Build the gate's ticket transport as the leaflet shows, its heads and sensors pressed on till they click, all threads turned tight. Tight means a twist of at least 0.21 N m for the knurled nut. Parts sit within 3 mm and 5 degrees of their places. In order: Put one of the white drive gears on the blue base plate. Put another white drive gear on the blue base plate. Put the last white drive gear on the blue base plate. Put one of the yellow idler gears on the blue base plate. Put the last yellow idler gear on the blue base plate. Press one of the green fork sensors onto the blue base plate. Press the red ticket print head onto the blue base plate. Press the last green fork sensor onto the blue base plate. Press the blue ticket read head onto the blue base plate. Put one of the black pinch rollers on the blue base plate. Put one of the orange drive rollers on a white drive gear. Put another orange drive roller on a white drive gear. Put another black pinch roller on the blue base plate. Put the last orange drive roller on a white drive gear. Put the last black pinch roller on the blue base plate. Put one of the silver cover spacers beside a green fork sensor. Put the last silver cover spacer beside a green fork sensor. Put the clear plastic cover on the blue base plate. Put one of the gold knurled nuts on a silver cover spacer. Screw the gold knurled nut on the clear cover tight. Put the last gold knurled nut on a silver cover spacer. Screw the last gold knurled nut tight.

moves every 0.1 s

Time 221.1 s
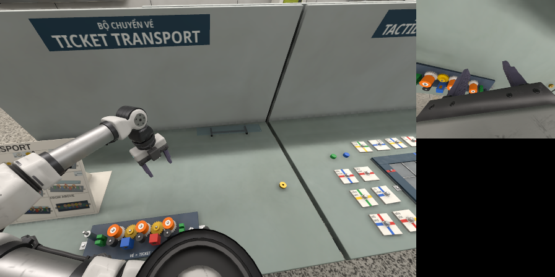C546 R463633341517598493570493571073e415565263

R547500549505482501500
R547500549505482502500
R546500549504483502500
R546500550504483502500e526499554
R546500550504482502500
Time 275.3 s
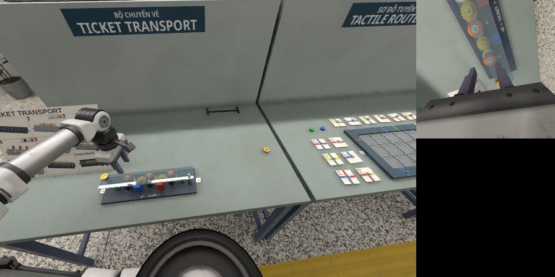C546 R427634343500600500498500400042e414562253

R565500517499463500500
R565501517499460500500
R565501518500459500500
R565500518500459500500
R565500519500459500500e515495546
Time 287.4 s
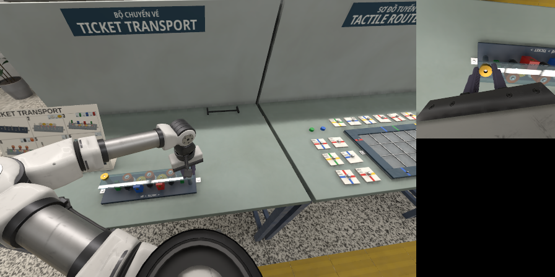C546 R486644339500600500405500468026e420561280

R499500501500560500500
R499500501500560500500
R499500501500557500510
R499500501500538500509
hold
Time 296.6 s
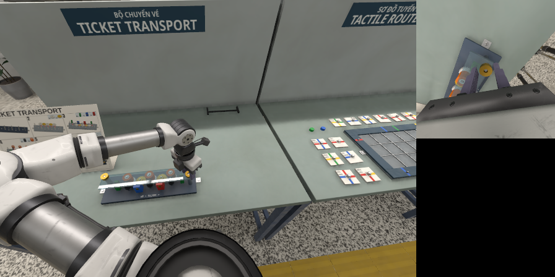C546 R486644339500600500581500442035e421558280

R500500500500440500500
R500500500500440500500
R500500500500440500500
R500500500500440500500
R500500500500440500500
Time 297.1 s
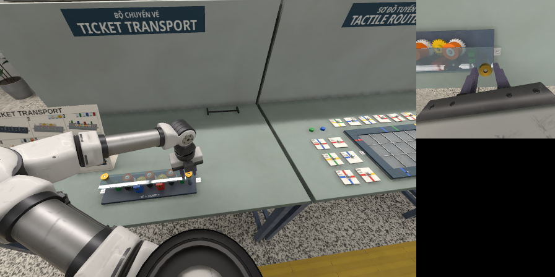C546 R486644339500600500591500542035e422556280

R500500500499440500500e501498501
R500500500499440500500
R500500500500440501500
R500500500500440501500
R500500500500443501465
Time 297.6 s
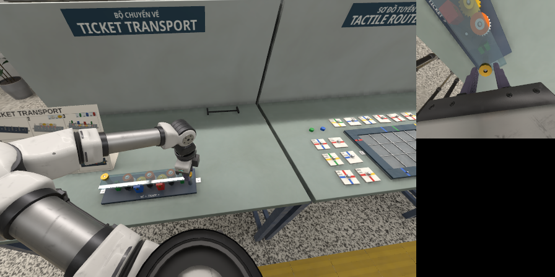C546 R486644339500600500508500600035e423553281

R500500500500463500500
R500500500500485500500
hold
hold
hold
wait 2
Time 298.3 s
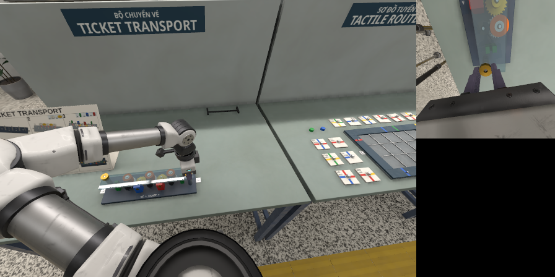C546 R486644339500600500475500597025e423552281

R500500500500524500500
R500500500500547500500
R500500500500559500500
R500500500500560499500
R500500500500560499500
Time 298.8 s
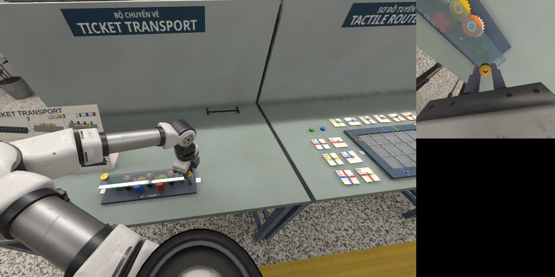C546 R486644339500600500537500593025e423554281

R500500500500560500500
R500500500500560500500e497509499
R500500500500560499500
R500500501500560499500
R500500501500560499500
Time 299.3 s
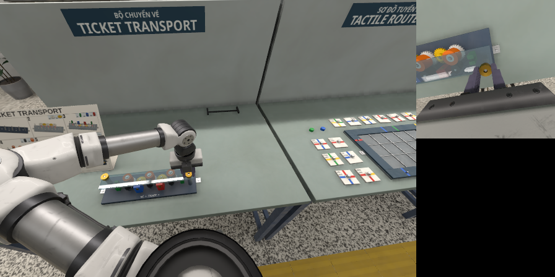C546 R486644339500600500600500503025e421557281

R500500501500560499500
R500500501500560499500
R500500501500560499500
R500500501500560499500
R500500500500560499500
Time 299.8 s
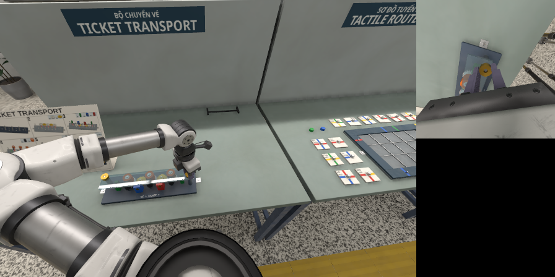C546 R486644339500600500552501415025e421559280

R500500500499560499500
R500500500499560500500
R500500500500560500500
R500500500500561500500
R500500500500561500500
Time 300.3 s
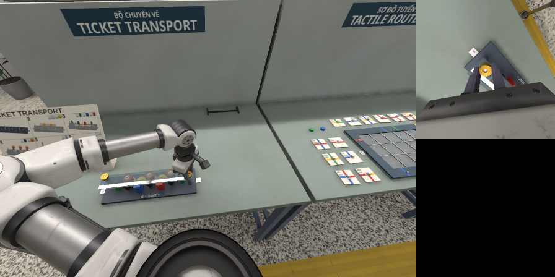C546 R486644339500600500451500413025e420561280

R500500500500560500500
R500500500500560500500
R500500500500560500500
R500500500500560500500
R500500500500560500500
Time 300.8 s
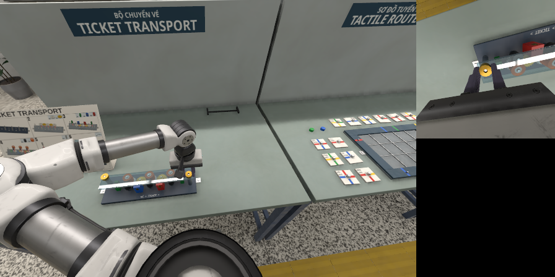C546 R486644339500600501400500500025e420562280

R500500500500556500510
R500500500499537500500
hold
R500500500500503500500
hold
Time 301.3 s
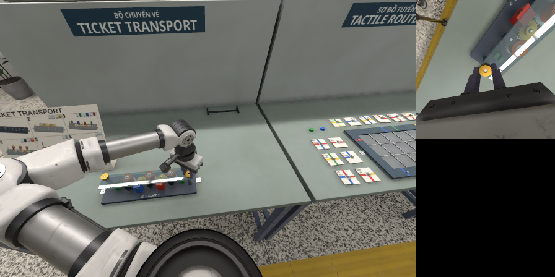C546 R486645339500600500414500551025e420563280

hold
hold
hold
hold
hold
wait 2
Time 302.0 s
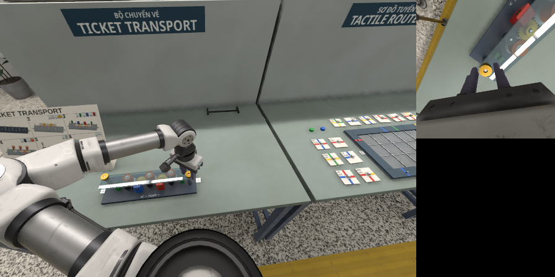C546 R486645339500600500414500551035e420563280

R500500500500476500500e500503500
R500500500500453500500
R500500500500441500500
R500500500500440500500
R500500500500440500500
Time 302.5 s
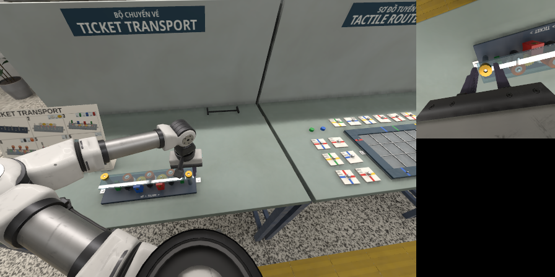C546 R486644339500600500402500480035e420562280

R500500500500440500500
R500500500500440500500
R500500500500440500500e501499501
R500500500500440500500
R500500500500440500500
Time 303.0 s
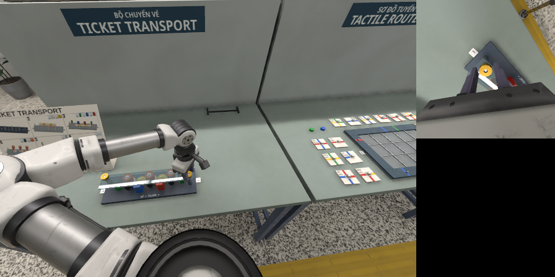C546 R486644339500600500469500405035e420561280

R500500500500440500500
R500500500500440500500
R500500500500440500500
R500500500500440500500e501500501
R500500500500440500500
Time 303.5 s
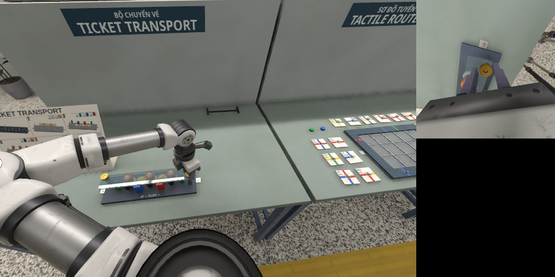C546 R486644339500600500567500426035e421559280

R500500500500440500500
R500500500500440500500
R500500500500440500500
R500500500500440500500
R500500500499440501500
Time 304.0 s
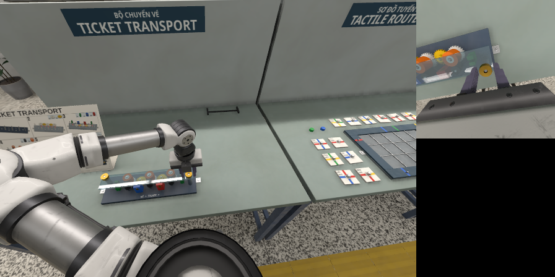C546 R486644339500600500597500522035e421557280

R500500500499440501500
R500500500500440500500e501497500
R500500500501440500500
R500500500500440500500
R500500500500440500500
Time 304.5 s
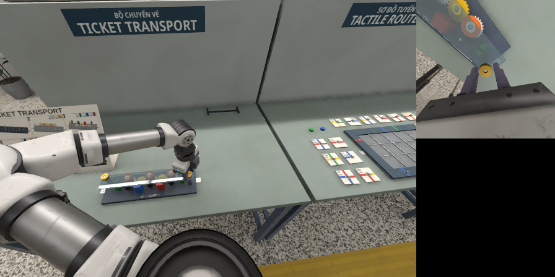C546 R486644339500600500529500596035e422555281

R500500500500444500465
R500500500500463501500
hold
R500500500500497500500
hold
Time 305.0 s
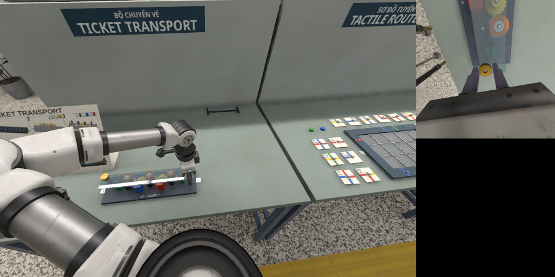C546 R486645339500600500475500597025e423552281

hold
hold
hold
R500500500500524500500e498506499
R500500500500547500500
R500500500500559500500
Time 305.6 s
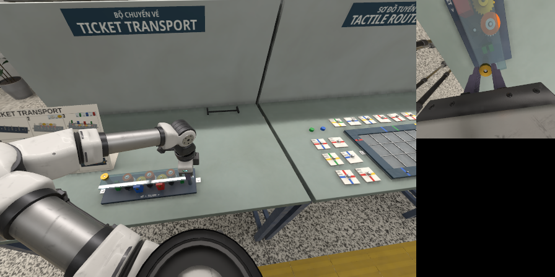C546 R486644339500600500506500600025e423554281

R500500500500560499500
R500500500500560499500
R500500500500560500500
R500500500500560500500
R500500500500560499500
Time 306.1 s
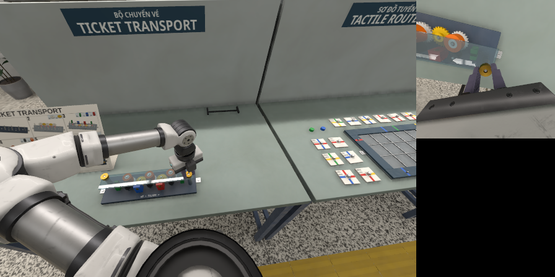C546 R486644339500600500590500544025e422556281

R500500500500560499500
R500500500500560500500
R500500501500560500500
R500500501500561499500
R500500501500561499500
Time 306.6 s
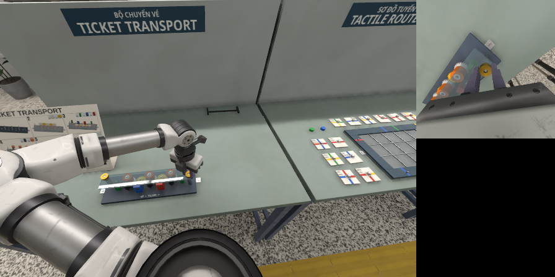C546 R486644339500600500582500443025e421558280

R500500500500560499500
R500500500500560499500
R500500500499560500500
R500500500499560500500
R500500500500560500500
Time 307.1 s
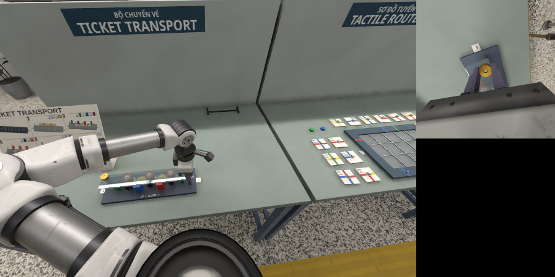C546 R486644339500600500491500400025e421560280

R500500500500560500500
R500500500499560500500
R500500500499560500500
R500500500500560500500
R500500500500561500500
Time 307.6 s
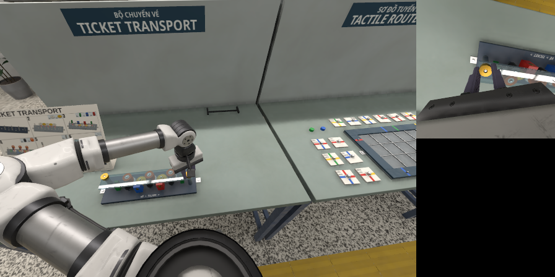C546 R486645339500600501414500449025e420562280

R500500500499561500500
R500500500499560500500
R500500500500556500510
R500500500500537500500
hold
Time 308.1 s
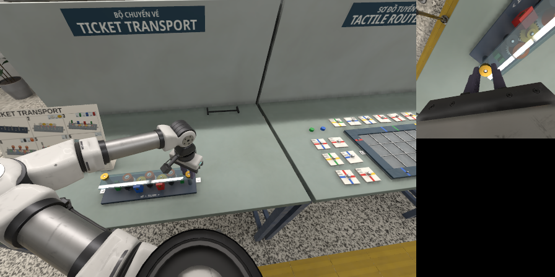C546 R486645339500600500413500549032e420563280

hold
hold
hold
R500500500500476500500
R500500500500452500500
R500500500500439500500e500501500
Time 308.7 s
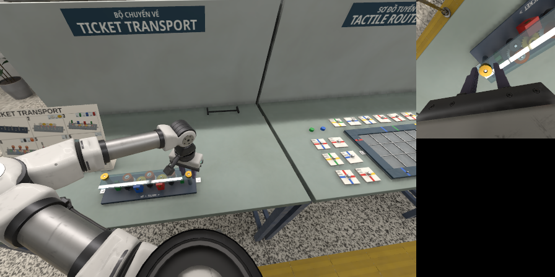C546 R486645339500600500402500522035e420562280

R500499500500438500500
R500499500500438500500
R500500500500438500500
R500501500500438500500
R500500500500438500500
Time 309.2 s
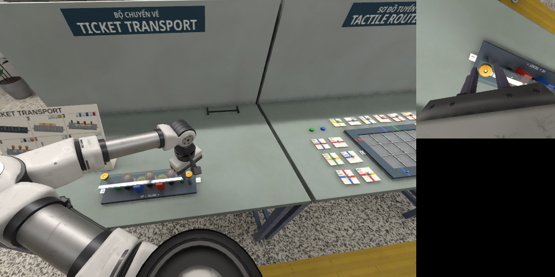C546 R486644339500600500436500423035e420561280

R500500500500438500500e501499501
R500500500500438500500
R500500500500438500500
R500500500500438500500
R500500500500438500500
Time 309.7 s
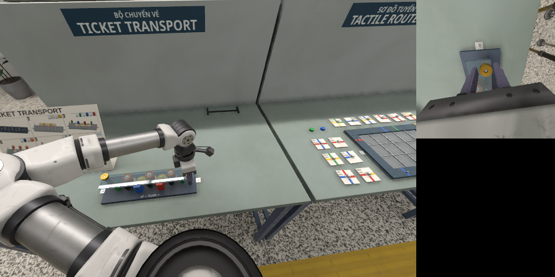C546 R486645339500600500538500408035e421560280

R500500500500438500500e501500501
R500500500500438500500
R500500500500438500500
R500500500500438500500
R500500500500442501465
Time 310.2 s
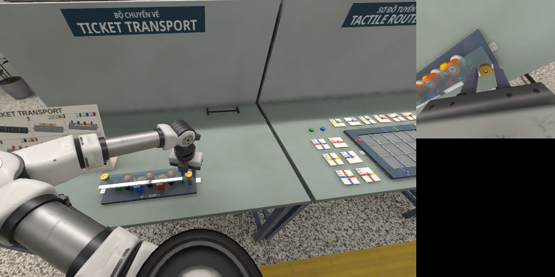C546 R486645339500600500600500491035e421558280

R500500500500462501500
R500500500500485500500
hold
hold
R500500500500500500500
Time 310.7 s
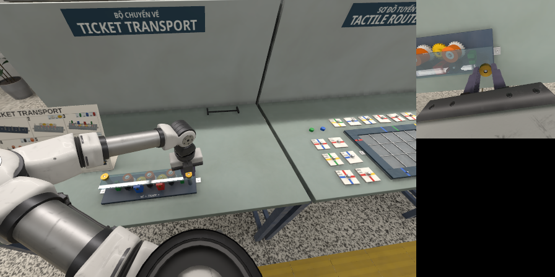C546 R486645339500600500597500525025e421557281

hold
hold
R500500500500523500500
R500500500500547500500
R500500500500559500500
R500500500500560500500
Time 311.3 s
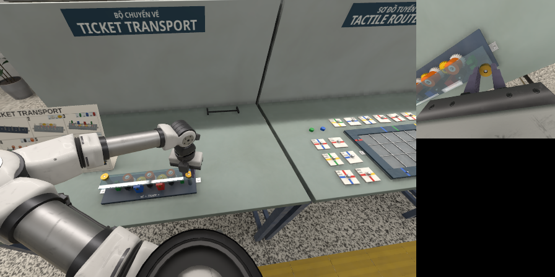C546 R486645339500600500596500474025e421558280

R500500500500560500500
R500500500500560500500
R500500500500560499500
R500500500500560499500
R500500500500560500500
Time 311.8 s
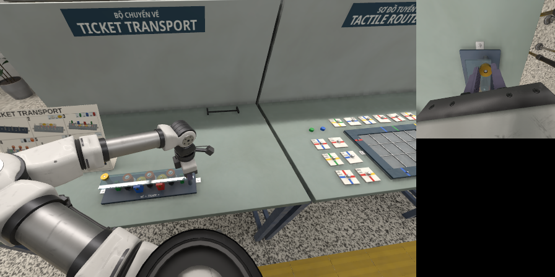C546 R486645339500600500524500403025e421560280

R500500500500558500500
R500500500500546500500
R500500500500533500500
R500500501500525500500
R500500501500523500500
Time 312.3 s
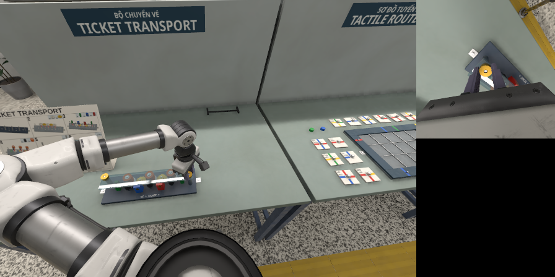C546 R486645339500600500452500412025e420561280

R500500501500523500500
R500500501500523500500
R500500501500523500500
R500500501500523500500
R500500501500523500500
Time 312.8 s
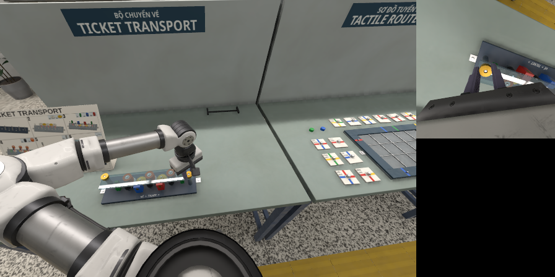C546 R486645339500600500421500438025e420561280

R500500501500523500500
R500500501500523500500e499505500
R500500501500523500500
R500500501500524500500
R500500501499524500500
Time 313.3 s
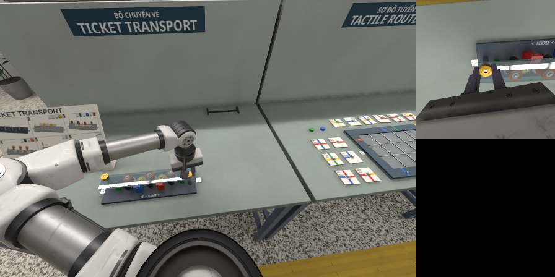C546 R486645339500600500403500475025e420563280

R500500501500524500500
R500500501500523500500
R500500500500498500500
hold
hold
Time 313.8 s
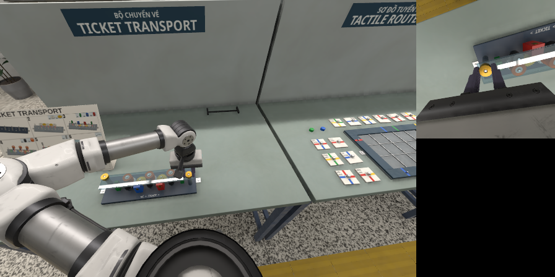C546 R486645339500600500400500490025e420563280

hold
hold
R500500500500499500510
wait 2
R500500500500499500500
hold
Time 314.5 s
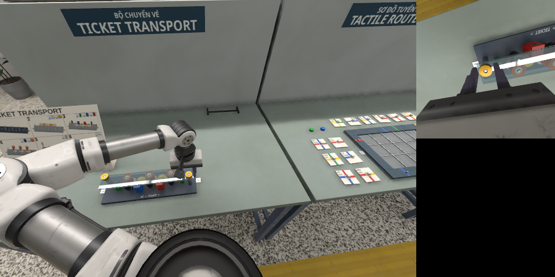C546 R486645339500600500401500489035e420563280

hold
R500494500
R500486499
R500473498
R501462494
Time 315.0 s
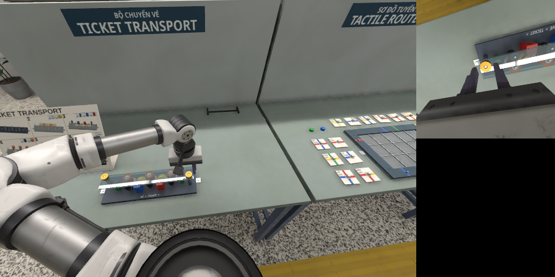C546 R486637338500600500401500489035e420560278

R502456484
R503457473
R505464463
R506472458
R505480460499500500500
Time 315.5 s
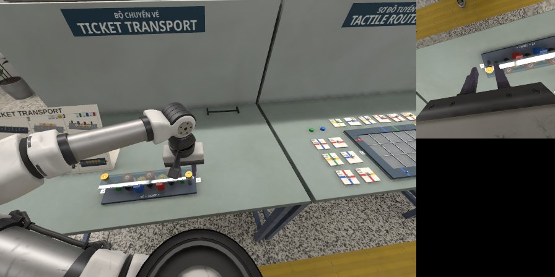C546 R488618322500600501401500489035e419549265

R504485467
R503490478499500500500
R502494487
R501498494
hold
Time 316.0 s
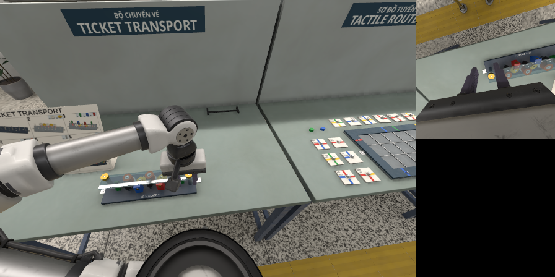C546 R490614314500600500401500489035e419547257

hold
R500500500
hold
hold
hold
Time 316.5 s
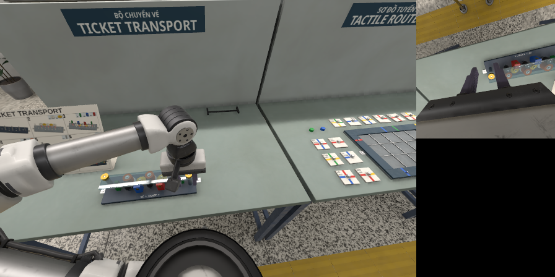C546 R490614314500600500401500489035e419547257

hold
hold
hold
hold
hold
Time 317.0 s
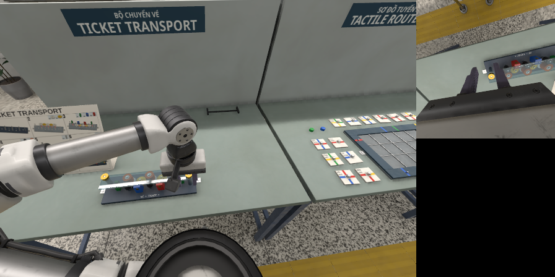C546 R490614314500600500401500489035e419547257

done
